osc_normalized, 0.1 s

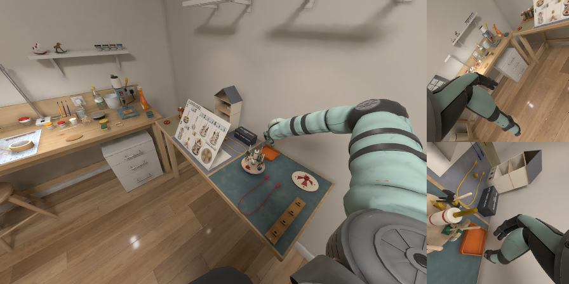R 521 -574 165, -8 -41 -91, 97 -24 2, 34, tips 13 16 104, 17 62 105, 3 62 105. L 420 415 325, 0 0 -100, -100 0 0, 81, tips 13 10 103, 18 -89 104, 3 -90 105. Base. Camera 96 -36 653, 71 -33 -63, -40 -91 2

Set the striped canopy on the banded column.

[-0.096, -0.062, -0.044, 0.053, -0.020, -0.093, 0.16, 0.000, 0.000, 0.000, 0.000, 0.000, 0.000, 0.000, 0.000, 0.000, 0.000, 0.000, 0.000, 0.000, 0.000, 0.000, -1.00, 0.000, 0.000, 0.000, 0.000, 0.000, 0.000, 0.000, 0.000, 0.000, 0.000, 0.000, 0.000]
